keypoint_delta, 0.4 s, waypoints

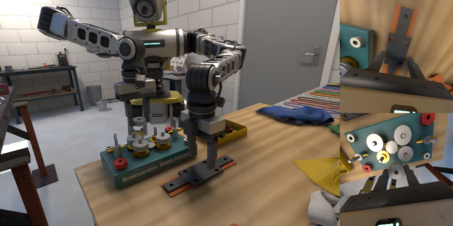R -105 206 549, 0 100 0, -84 0 -55, 43. L 69 276 433, 0 100 1, 55 1 -84, 62. Base. Camera 327, -1 32 95, 100 5 0

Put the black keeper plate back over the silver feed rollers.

R547504499493500493509500504 L500515501500499499500500499
